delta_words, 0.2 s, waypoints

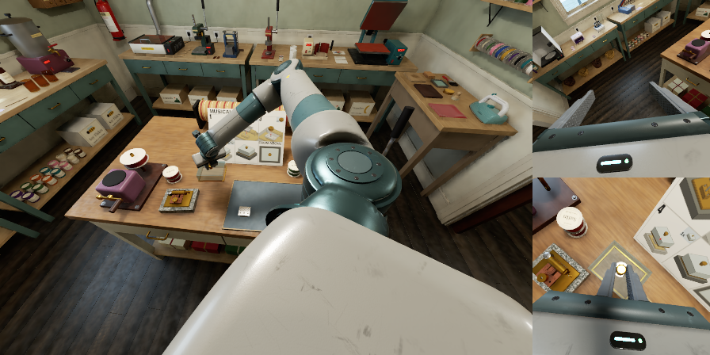R -273 643 590, -27 87 40, 83 0 56, 23. L -566 213 -327, -71 58 38, 56 16 81, 128. Base. Head -59 51. Camera 769, 0 78 63, 100 0 0

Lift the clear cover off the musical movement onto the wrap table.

R right 15 down 35 away 12 tipaway 0 close 12 L right 0 B500500500 E501500
